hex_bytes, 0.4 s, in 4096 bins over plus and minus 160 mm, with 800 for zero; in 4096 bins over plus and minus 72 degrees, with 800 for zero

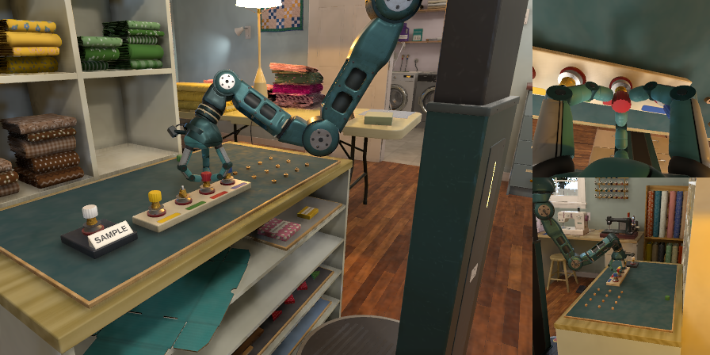R -155 304 890, 0 100 1, 79 0 61, 27, tips 0 -22 137, 19 11 136, -20 11 137. Base. Camera 1145, 0 32 95, 100 1 0

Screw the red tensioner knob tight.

8037FA8027FB80744FD968008357FF7E07F28028367E0801800800800
